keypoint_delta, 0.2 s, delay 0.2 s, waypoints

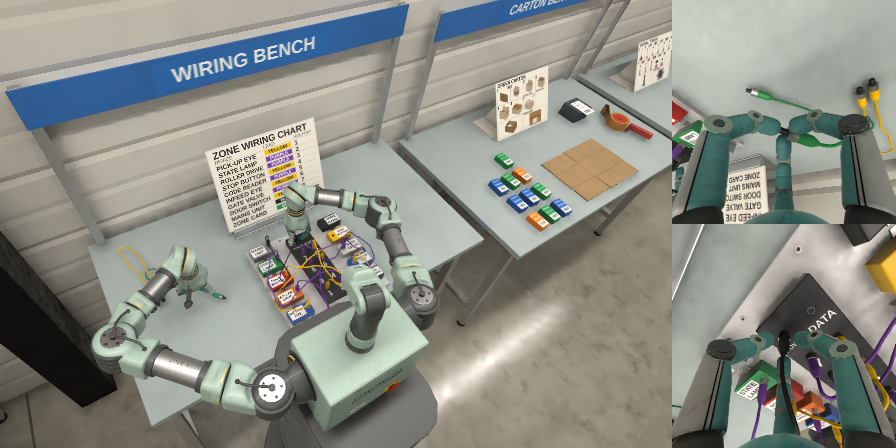R -40 1255 950, 0 100 0, 72 0 -70, 27, tips 0 -22 147, 19 11 147, -19 11 147. L -335 1228 708, 1 98 22, -83 13 -55, 13, tips 0 15 132, 11 -7 131, -13 -8 132. Base. Camera 1332, 7 77 63, 100 -9 0

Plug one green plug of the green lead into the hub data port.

R500492500504501497498501503t500501500i499500500m501500500 L465447501515486553494485537t500492494i498501499m508510493 B500501500
